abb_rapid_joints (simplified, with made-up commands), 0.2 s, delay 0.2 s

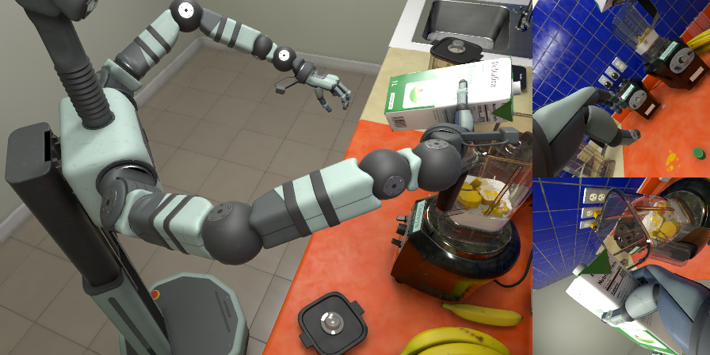R joints 135 54 55 54 19 -49 84, 665 -381 542, 63 69 36, 45 6 -89, 57, tips 9 7 106, 18 79 107, 3 75 105, -10 77 102. L joints 121 18 32 79 -19 -7 -51, 658 12 263, 30 -40 -87, -56 66 -50, 41, tips 13 -13 104, 20 -66 105, 5 -66 105, -8 -34 55. Torso joints 806. Camera 173 -771 955, 21 65 -73, 93 -37 -6
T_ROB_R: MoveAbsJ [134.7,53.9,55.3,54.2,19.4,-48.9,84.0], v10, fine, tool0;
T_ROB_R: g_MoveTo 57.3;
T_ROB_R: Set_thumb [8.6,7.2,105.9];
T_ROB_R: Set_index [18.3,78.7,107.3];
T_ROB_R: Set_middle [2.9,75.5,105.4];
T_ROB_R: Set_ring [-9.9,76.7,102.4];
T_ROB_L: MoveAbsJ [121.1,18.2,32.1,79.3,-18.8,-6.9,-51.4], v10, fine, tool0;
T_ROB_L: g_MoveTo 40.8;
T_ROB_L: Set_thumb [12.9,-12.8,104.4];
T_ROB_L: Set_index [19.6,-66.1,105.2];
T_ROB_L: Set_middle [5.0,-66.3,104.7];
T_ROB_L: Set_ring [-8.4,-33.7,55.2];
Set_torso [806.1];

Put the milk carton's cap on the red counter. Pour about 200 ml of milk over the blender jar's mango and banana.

T_ROB_R: MoveAbsJ [138.2,56.1,51.7,60.7,16.2,-41.8,74.0], v150, fine, tool0;
T_ROB_R: g_MoveTo 42.6;
T_ROB_R: Set_thumb [13.7,25.9,105.4];
T_ROB_R: Set_index [17.3,70.5,108.6];
T_ROB_R: Set_middle [3.2,66.7,104.8];
T_ROB_R: Set_ring [-9.9,73.6,102.6];
T_ROB_L: MoveAbsJ [121.2,18.3,32.0,79.5,-18.8,-6.8,-51.5], v10, fine, tool0;
T_ROB_L: g_MoveTo 40.3;
T_ROB_L: Set_thumb [12.8,-13.1,104.3];
T_ROB_L: Set_index [19.6,-66.3,105.3];
T_ROB_L: Set_middle [5.0,-66.1,104.7];
T_ROB_L: Set_ring [-8.4,-34.0,54.8];
